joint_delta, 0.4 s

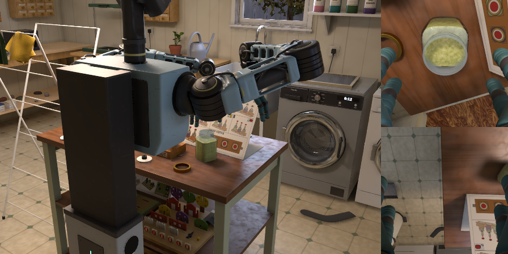R joints 117 45 -110 106 -72 85 148, 453 -168 266, 0 0 -100, 0 100 0, 112, tips 19 -66 131, 19 66 131, -19 66 131, -19 -66 131. L joints 95 18 -102 76 -83 81 34, 528 55 174, 0 0 -100, 92 -39 0, 98, tips 19 57 131, 19 -57 131, -19 -58 131, -19 57 131. Torso joints 749. Base. Camera -734 -727 678, 78 53 -34, 56 -83 1

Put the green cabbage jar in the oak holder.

R500500500499501501500500 L480491476494491467511499t500500501i500500500r500500500 B500500500
